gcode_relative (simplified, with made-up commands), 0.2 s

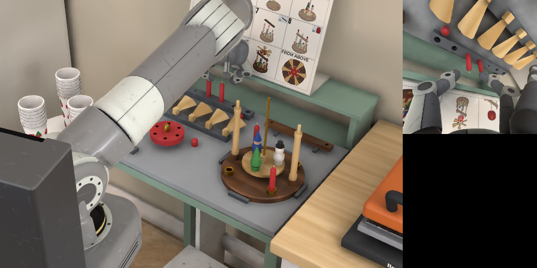R 865 -8 122, 36 20 -91, -29 95 9, 41, tips 0 -33 176, 30 124 157, 0 31 178, -30 125 157. Camera -658 -502 1095, 76 28 -59, 35 -94 2

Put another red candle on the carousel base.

G91 G1 X0.0 Y0.9 Z-9.5 A0.0 B0.0 C0.0 S30.4
M100 (thumb) 0.0 6.2 0.1
M100 (middle) 0.0 -6.1 0.1
